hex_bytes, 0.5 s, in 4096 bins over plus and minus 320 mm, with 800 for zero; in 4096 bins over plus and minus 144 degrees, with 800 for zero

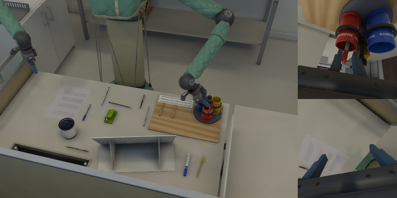R -770 1298 1540, 0 100 0, -48 0 88, 110. L 305 1375 1265, 63 78 -6, 9 0 100, 25. Base. Camera 1519, -2 72 69, 100 3 0

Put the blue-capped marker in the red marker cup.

8008037FF800800800000855735703840846762ACC800800800
